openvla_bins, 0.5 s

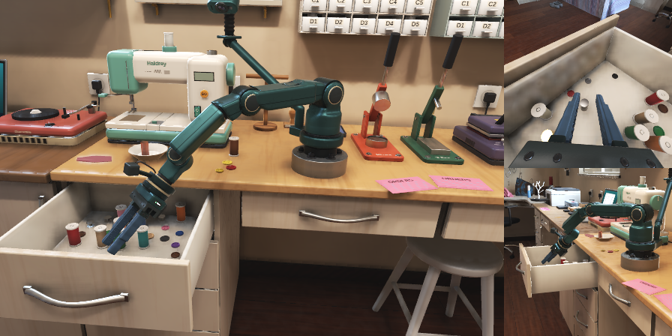R -299 161 757, -61 78 -15, -59 -31 74, 30. Camera 532, 3 -93 -37

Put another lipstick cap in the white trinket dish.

129 137 131 128 128 128 97
